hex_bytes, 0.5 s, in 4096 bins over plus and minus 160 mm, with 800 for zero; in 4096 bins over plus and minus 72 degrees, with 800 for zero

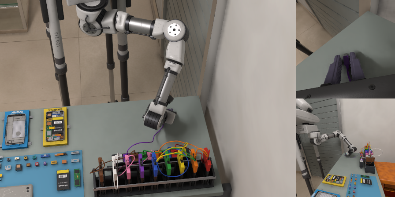R 129 1602 1267, 32 62 72, 91 2 -41, 19. Base. Camera 1624, 2 77 64, 100 -3 0

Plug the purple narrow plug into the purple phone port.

7AB7FC8667FD7FB804FFF800800800
